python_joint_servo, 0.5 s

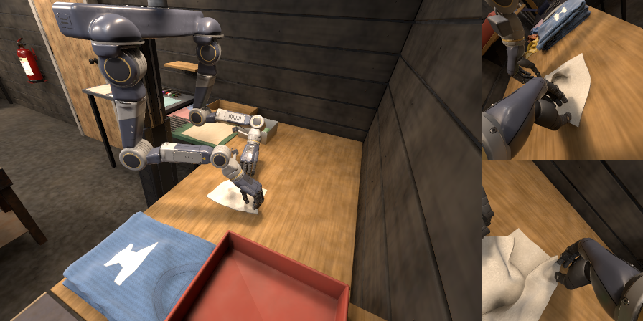R joints -34 -1 9 91 -7 -51 12, 446 -52 848, 4 1 -100, 96 26 4, 16, tips 15 32 124, 21 62 125, 4 63 126, -13 63 122, -27 65 110. L joints 31 -6 -24 95 37 -88 -89, 337 109 848, 1 -4 -100, -16 99 -4, 22, tips 15 -28 124, 21 -65 125, 4 -65 125, -13 -66 121, -28 -68 110. Torso joints 712. Base. Camera 674 -651 1469, -36 75 -55, 89 46 5
right.servo_j([-0.587, -0.019, 0.163, 1.584, -0.130, -0.886, 0.202])
right.gripper.move(0.016)
right.move_thumb(0.015, 0.032, 0.124)
right.move_index(0.021, 0.062, 0.125)
right.move_middle(0.004, 0.063, 0.126)
right.move_ring(-0.013, 0.063, 0.122)
right.move_little(-0.027, 0.065, 0.110)
left.servo_j([0.542, -0.108, -0.413, 1.656, 0.640, -1.538, -1.558])
left.gripper.move(0.022)
left.move_thumb(0.015, -0.028, 0.124)
left.move_index(0.021, -0.065, 0.125)
left.move_middle(0.004, -0.065, 0.125)
left.move_ring(-0.013, -0.066, 0.121)
left.move_little(-0.028, -0.068, 0.110)
torso.move(0.712)
base.move(0.000, 0.000, 0.000)

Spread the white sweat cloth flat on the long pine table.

right.servo_j([-0.585, -0.022, 0.162, 1.556, -0.132, -0.854, 0.206])
right.move_thumb(0.015, 0.031, 0.124)
right.move_middle(0.004, 0.063, 0.125)
right.move_little(-0.027, 0.066, 0.110)
left.servo_j([0.540, -0.107, -0.411, 1.628, 0.640, -1.517, -1.575])
left.move_thumb(0.015, -0.029, 0.125)
